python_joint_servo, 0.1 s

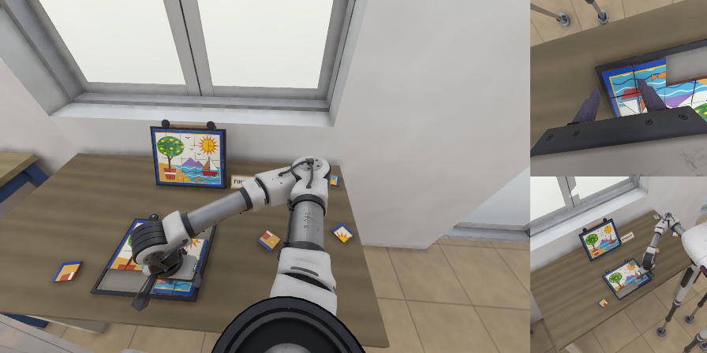R joints 5 86 -99 139 -100 87 -55, 372 284 46, 0 1 -100, -18 98 1, 66. Torso joints 645. Base. Camera 248 21 639, 68 18 -71, 26 -97 0
arm.servo_j([0.088, 1.495, -1.734, 2.433, -1.752, 1.520, -0.964])
arm.gripper.move(0.066)
torso.move(0.645)
base.move(0.000, 0.000, 0.000)

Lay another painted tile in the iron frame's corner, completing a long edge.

arm.servo_j([0.191, 1.522, -1.701, 2.465, -1.711, 1.525, -0.987])
